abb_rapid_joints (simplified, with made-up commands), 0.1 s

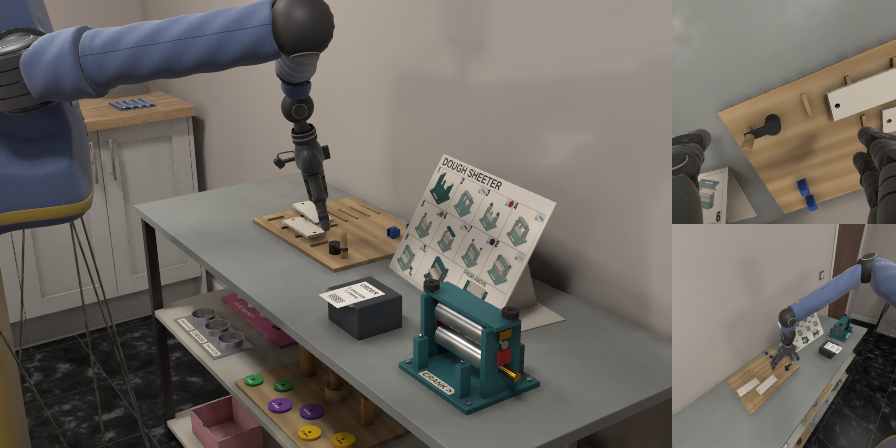R joints 102 30 -113 117 -66 -9 95, 705 -75 131, 20 5 -98, 18 98 9, 152, tips 0 -91 177, 15 90 178, -15 90 178. Torso joints 749. Base. Camera 195 -2004 812, 26 90 -34, 96 -28 -3
MoveAbsJ [102.4,30.1,-113.1,116.7,-66.3,-9.0,95.2], v10, fine, tool0;
g_MoveTo 152.3;
Set_thumb [0.0,-91.2,176.8];
Set_index [15.2,89.7,177.7];
Set_middle [-15.2,89.6,178.2];
Set_torso [749.2];
Set_base [0.0,0.0,0.0];

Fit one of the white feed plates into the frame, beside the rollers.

MoveAbsJ [101.5,24.0,-112.7,112.1,-66.1,-4.5,89.1], v400, fine, tool0;
g_MoveTo 152.2;
Set_thumb [0.0,-92.0,176.5];
Set_index [15.2,89.3,177.6];
Set_middle [-15.2,89.4,177.9];
